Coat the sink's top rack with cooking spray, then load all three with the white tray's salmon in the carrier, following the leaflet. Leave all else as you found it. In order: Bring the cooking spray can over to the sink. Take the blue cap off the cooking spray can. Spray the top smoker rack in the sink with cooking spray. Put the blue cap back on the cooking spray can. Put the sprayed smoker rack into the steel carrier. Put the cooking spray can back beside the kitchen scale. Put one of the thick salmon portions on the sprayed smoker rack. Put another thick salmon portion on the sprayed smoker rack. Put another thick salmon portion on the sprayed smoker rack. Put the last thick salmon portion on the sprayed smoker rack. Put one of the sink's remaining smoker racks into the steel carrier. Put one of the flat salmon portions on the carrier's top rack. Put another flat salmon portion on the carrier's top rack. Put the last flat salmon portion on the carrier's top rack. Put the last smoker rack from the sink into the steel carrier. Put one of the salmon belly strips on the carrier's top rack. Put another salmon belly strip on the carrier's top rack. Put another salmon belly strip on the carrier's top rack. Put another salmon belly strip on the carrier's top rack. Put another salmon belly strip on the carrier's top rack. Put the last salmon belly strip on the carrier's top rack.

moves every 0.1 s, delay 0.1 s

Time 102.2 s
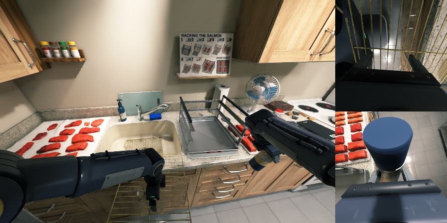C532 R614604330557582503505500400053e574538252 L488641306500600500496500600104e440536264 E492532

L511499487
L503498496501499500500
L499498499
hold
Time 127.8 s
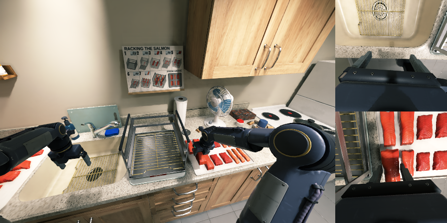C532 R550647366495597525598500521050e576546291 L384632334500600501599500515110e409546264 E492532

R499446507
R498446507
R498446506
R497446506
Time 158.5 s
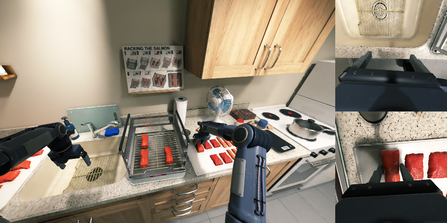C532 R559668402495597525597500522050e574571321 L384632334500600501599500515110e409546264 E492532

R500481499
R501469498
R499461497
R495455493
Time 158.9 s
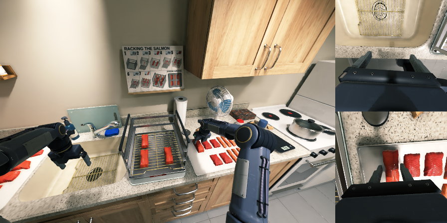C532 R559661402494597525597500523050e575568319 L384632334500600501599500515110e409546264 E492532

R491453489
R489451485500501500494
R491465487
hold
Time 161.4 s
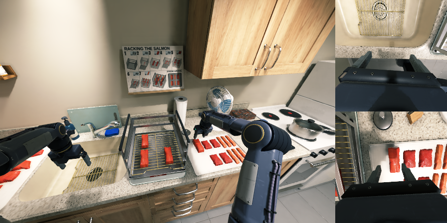C532 R558647398495597525597499523058e574559311 L384632334500600501599500515110e409546264 E492532

R508529502
R505520501501500501500
hold
hold
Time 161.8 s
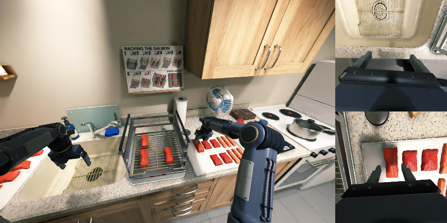C532 R560658399494597525597500523058e576564315 L384632334500600501599500515110e409546264 E492532

R500498499
hold
hold
R500508502
R499517505
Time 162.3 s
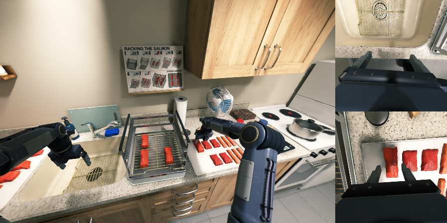C532 R560657399494596525597500523058e576564315 L384632334500600501599500515110e409546264 E492532

R499520505499500499500
R499517504
R499514503
R500511501
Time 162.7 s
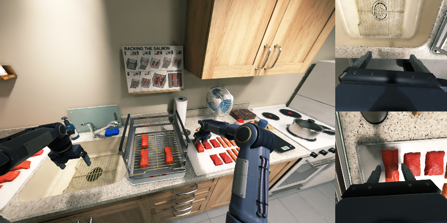C532 R560665402495597525597500523058e575569320 L384632334500600501599500515110e409546264 E492532

R500505500
hold
hold
R500499499500500500494
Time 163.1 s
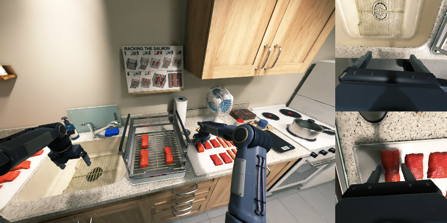C532 R560668402495597525597500523058e575571321 L384632334500600501599500515110e409546264 E492532

hold
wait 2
R500499499501500500494
hold
hold
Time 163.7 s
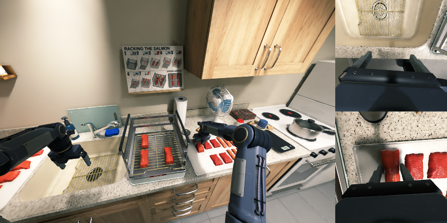C532 R560668402495597525597499523050e575571321 L384632334500600501599500515110e409546264 E492532

hold
R501491499500500500494
R501480499
R499468499
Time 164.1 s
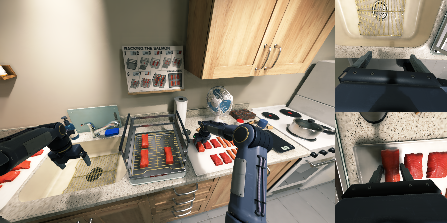C532 R560666402495597525597499523050e575570321 L384632334500600501599500515110e409546264 E492532

R498460498
R496455493
R492452488
R488451484
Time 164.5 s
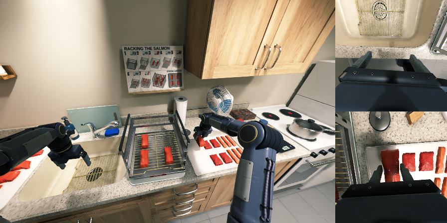C532 R558649400495597525597499523050e574563315 L384632334500600501599500515110e409546264 E492532

R487449482
R486449482
R486449482
R486448481
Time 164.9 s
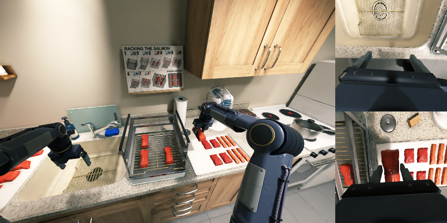C532 R552627393495597525597499523050e572553305 L384632334500600501599500515110e409546264 E492532

R486450481
R482450482
R477453483500501500500
R468458485
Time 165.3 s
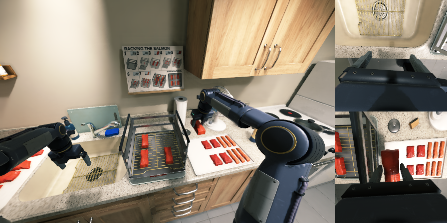C532 R545605386495597525597499523050e570546296 L384632334500600501599500515110e409546264 E492532

R460466487500502501500
R452477490e484500509
R447487493500502500500e480503514
R446495496500503500500
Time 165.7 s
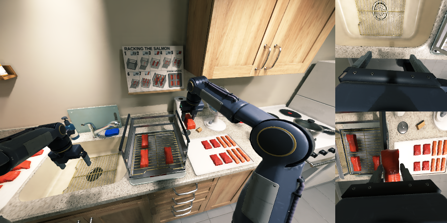C532 R526592381495597525598500520050e564544295 L384632334500600501599500515110e409546264 E492532

R446500499500503500500
R449510505500502500500
R456522511500502500500
R470534518
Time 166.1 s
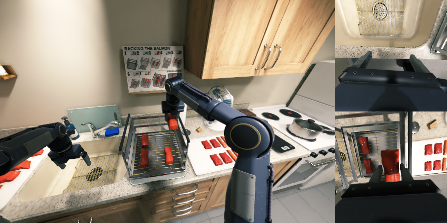C532 R503595382497597525599499516050e552547303 L385632334500600501599500515110e410546264 E492532

R483542523
R494545526
R500546527
R502547527
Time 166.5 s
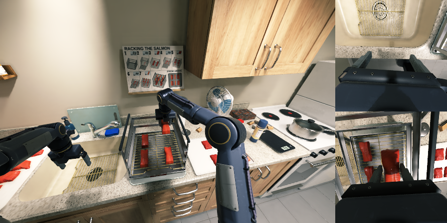C532 R496614393497597525599499515050e544555312 L385632334500600501599500515110e410546264 E492532

R502548527
R501547527
R501546525
R502540517
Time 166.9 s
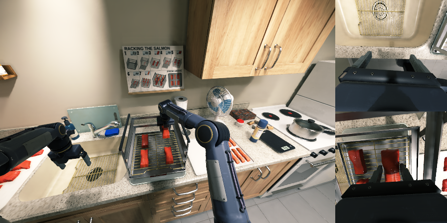C532 R496635405497597525599499515050e540566323 L385632334500600501599500515110e410546264 E492532

R503534509
R502530503
R501529500
R501521499e502511507
